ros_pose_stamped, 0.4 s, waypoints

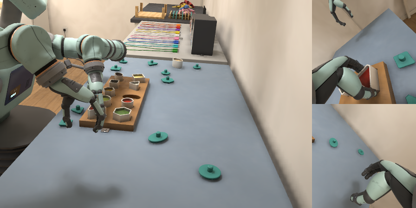R 503 -377 142, 0 0 -100, 100 0 0, 49, tips 13 9 105, 17 70 105, 4 71 105. L 450 -103 47, 0 -1 -100, -50 87 0, 46, tips 13 -11 105, 17 -69 105, 4 -69 105. Base. Camera 702 -926 463, -6 90 -42, 99 9 5
right_pose: {position: {x: 0.5034, y: -0.3773, z: 0.1418}, orientation: {x: 0.706, y: 0.708, z: 0.001, w: 0.000}}
right_gripper: {position: 0.0494}
right_thumb: {thumb_x: 0.0126, thumb_y: 0.0086, thumb_z: 0.1045}
right_index: {index_x: 0.0173, index_y: 0.0705, index_z: 0.1050}
right_middle: {middle_x: 0.0036, middle_y: 0.0707, middle_z: 0.1052}
left_pose: {position: {x: 0.4501, y: -0.1034, z: 0.0467}, orientation: {x: 0.259, y: -0.966, z: 0.002, w: 0.003}}
left_gripper: {position: 0.0458}
left_thumb: {thumb_x: 0.0127, thumb_y: -0.0106, thumb_z: 0.1046}
left_index: {index_x: 0.0169, index_y: -0.0688, index_z: 0.1053}
left_middle: {middle_x: 0.0040, middle_y: -0.0693, middle_z: 0.1049}
base: {forward: 0.0000, left: 0.0000, turn_left: 0.000}

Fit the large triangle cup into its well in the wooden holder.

right_pose: {position: {x: 0.5039, y: -0.3776, z: 0.1417}, orientation: {x: 0.706, y: 0.708, z: 0.000, w: 0.001}}
right_gripper: {position: 0.0498}
right_thumb: {thumb_x: 0.0126, thumb_y: 0.0079, thumb_z: 0.1046}
right_index: {index_x: 0.0173, index_y: 0.0710, index_z: 0.1050}
right_middle: {middle_x: 0.0037, middle_y: 0.0700, middle_z: 0.1049}
left_pose: {position: {x: 0.4501, y: -0.1036, z: 0.0311}, orientation: {x: 0.259, y: -0.966, z: -0.002, w: 0.004}}
left_gripper: {position: 0.0312}
left_thumb: {thumb_x: 0.0165, thumb_y: -0.0487, thumb_z: 0.0923}
left_index: {index_x: 0.0174, index_y: -0.0424, index_z: 0.0993}
left_middle: {middle_x: 0.0044, middle_y: -0.0555, middle_z: 0.1022}
base: {forward: -0.0001, left: 0.0000, turn_left: 0.000}
